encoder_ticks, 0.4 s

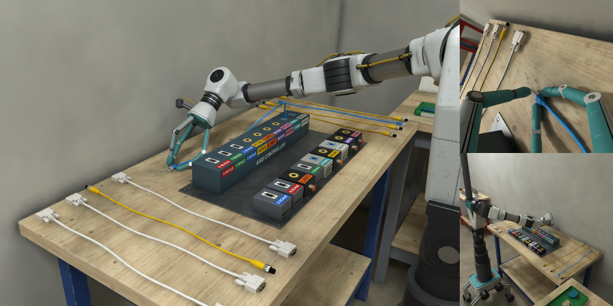R joints 68 28 -78 38 -53 68 -93, 722 -71 17, 6 74 -67, -5 -66 -75, 21, tips 0 -17 199, 14 9 200, -15 9 199. Torso joints 369. Base. Camera -15 709 532, 52 -75 -41, -82 -57 0
2817,2368,1164,2486,1443,2824,993,21,0,-17,199,14,9,200,-15,9,199,369,0,0,2048

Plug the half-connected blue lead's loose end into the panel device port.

2815,2363,1163,2479,1442,2824,989,20,0,-17,199,9,6,200,-9,7,200,369,0,0,2048
